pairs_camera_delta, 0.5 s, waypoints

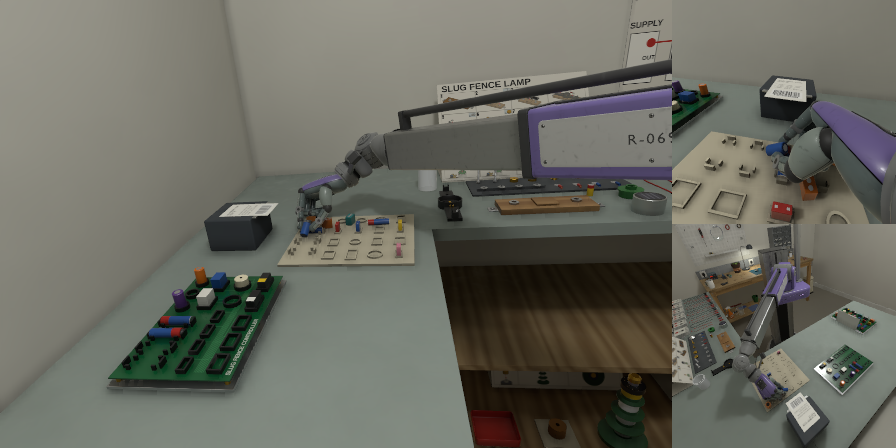R -65 3 930, -21 96 -17, -95 -15 28, 0, tips 16 35 121, 16 63 122, 7 35 84, -8 30 76, -17 31 68. Base. Camera 376, -10 -92 -38

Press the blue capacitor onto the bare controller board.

position x=-2 y=-12 z=-6 grip=+1 thumb thumb_x=+1 thumb_y=+15 thumb_z=-5 index index_x=+2 index_y=-16 index_z=-4 middle middle_x=+0 middle_y=-3 middle_z=-8 ring ring_x=+0 ring_y=-2 ring_z=-7 little little_x=+2 little_y=-2 little_z=-6 | base forward=+0 left=+0 turn_left=+0.0
